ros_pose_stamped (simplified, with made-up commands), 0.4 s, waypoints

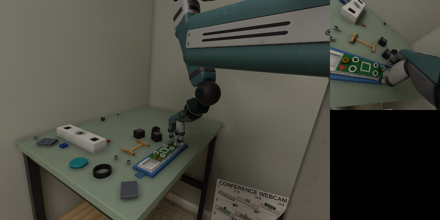R 350 11 853, 0 0 -100, 100 -2 0, 11, tips 15 29 124, 15 65 125, 6 44 74. Base. Camera -107 387 1133, 79 -55 -26, -55 -83 8
pose: {position: {x: 0.3495, y: 0.0106, z: 0.8529}, orientation: {x: 0.714, y: 0.700, z: 0.002, w: 0.001}}
gripper: {position: 0.0107}
thumb: {thumb_x: 0.0149, thumb_y: 0.0286, thumb_z: 0.1245}
index: {index_x: 0.0151, index_y: 0.0646, index_z: 0.1252}
middle: {middle_x: 0.0061, middle_y: 0.0439, middle_z: 0.0742}
base: {forward: 0.0000, left: 0.0000, turn_left: 0.000}

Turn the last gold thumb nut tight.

pose: {position: {x: 0.3569, y: 0.0094, z: 0.8518}, orientation: {x: 0.771, y: 0.633, z: 0.057, w: -0.028}}
thumb: {thumb_x: 0.0146, thumb_y: 0.0287, thumb_z: 0.1244}
index: {index_x: 0.0147, index_y: 0.0654, index_z: 0.1253}
middle: {middle_x: 0.0060, middle_y: 0.0438, middle_z: 0.0742}
